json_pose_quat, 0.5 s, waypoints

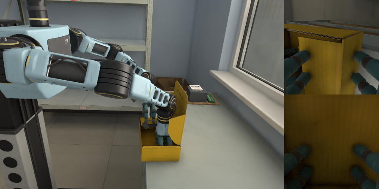R 519 -29 797, 2 1 -100, -8 100 1, 60, tips 19 -38 131, 19 38 131, -19 38 131, -19 -38 131. L 461 111 843, 4 -57 -82, -5 82 -58, 60, tips 18 38 131, 19 -38 131, -19 -40 131, -19 38 131. Base. Camera 411 -719 1331, 1 92 -38, 100 0 3
{"right": {"position": [0.519, -0.029, 0.797], "rotation": [0.012, -0.039, 0.999, 0.003], "gripper": 0.060, "thumb": [0.019, -0.038, 0.131], "index": [0.019, 0.038, 0.131], "middle": [-0.019, 0.038, 0.131], "ring": [-0.019, -0.038, 0.131]}, "left": {"position": [0.461, 0.111, 0.843], "rotation": [0.011, -0.031, 0.953, -0.302], "gripper": 0.060, "thumb": [0.018, 0.038, 0.131], "index": [0.019, -0.038, 0.131], "middle": [-0.019, -0.040, 0.131], "ring": [-0.019, 0.038, 0.131]}, "base": [0.000, 0.000, 0.000]}

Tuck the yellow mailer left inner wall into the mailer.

{"right": {"position": [0.519, -0.030, 0.784], "rotation": [0.025, -0.039, 0.999, 0.006], "gripper": 0.063, "thumb": [0.018, -0.037, 0.131], "index": [0.019, 0.043, 0.132]}, "left": {"position": [0.471, 0.110, 0.829], "rotation": [0.003, -0.029, 0.983, -0.182], "gripper": 0.042, "thumb": [0.018, 0.030, 0.130], "index": [0.019, -0.028, 0.130], "middle": [-0.019, -0.029, 0.130], "ring": [-0.019, 0.027, 0.130]}, "base": [0.000, 0.000, 0.001]}
